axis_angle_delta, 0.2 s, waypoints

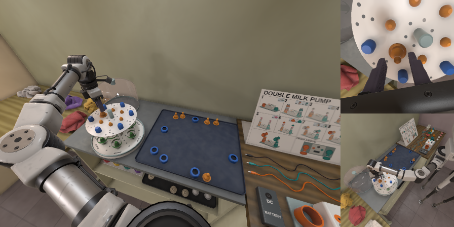R 776 349 217, 0 0 -100, -75 -66 0, 39. Base. Camera 254 -2 627, 75 -2 -66, -3 -100 0

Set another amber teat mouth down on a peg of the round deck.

position: 1.0 -3.2 2.4
base: 0.0 0.0 0.0
